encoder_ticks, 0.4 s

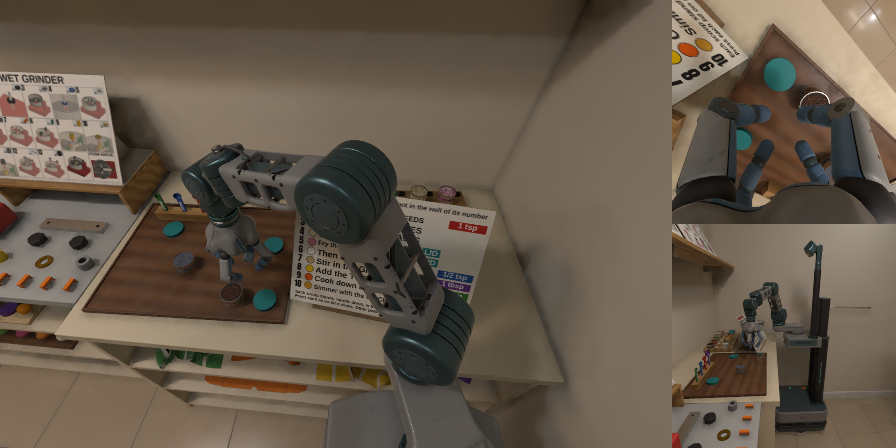R joints -16 -47 28 89 0 63 -22, 413 426 966, 0 1 -100, 9 100 1, 53, tips 0 -37 156, 35 0 155, 0 35 155, -34 0 155. Torso joints 595. Base. Head 5 48. Camera 18 170 1566, 67 6 -74, 9 -100 0
1869,1508,2361,3061,2050,2765,1800,53,0,-37,156,35,0,155,0,35,155,-34,0,155,595,0,0,2048,2106,2594

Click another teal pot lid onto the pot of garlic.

1895,1458,2309,3214,2048,2666,2018,66,0,-42,157,43,0,157,0,43,157,-42,0,157,595,0,0,2048,2104,2593
